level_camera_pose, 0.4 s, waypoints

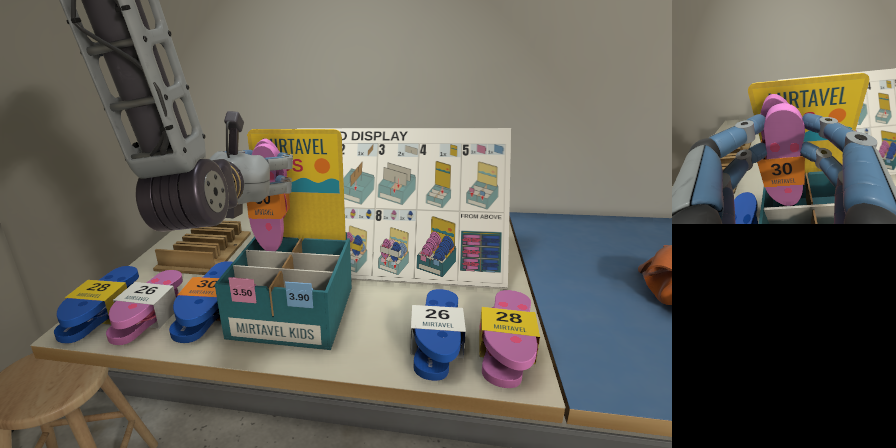R -126 222 733, 20 18 96, 97 6 -22, 37, tips 19 -26 145, 18 27 145, -18 26 145, -18 -27 145. Base. Camera 475, -2 41 91, 100 4 0
R468555433520518596597506478037t500500500i500500500m500500500r500500500 B500500500

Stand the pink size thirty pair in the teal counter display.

R469565433520518596597506478023t500507498i500487497m500488497r500516495
